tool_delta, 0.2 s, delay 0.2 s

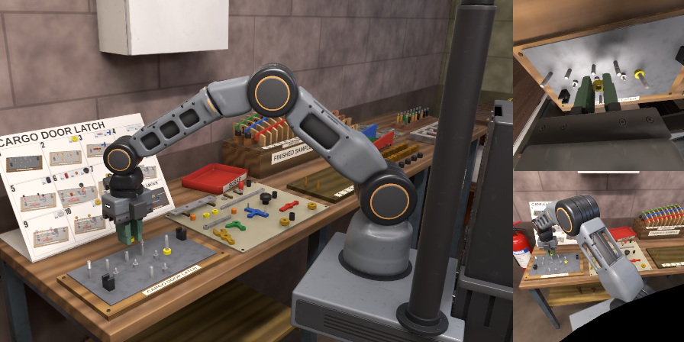R -267 487 939, 0 100 0, 65 0 76, 17. Base. Camera 562, 1 33 94, 100 -3 0

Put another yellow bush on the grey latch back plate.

R503491518501500500483 B500500500
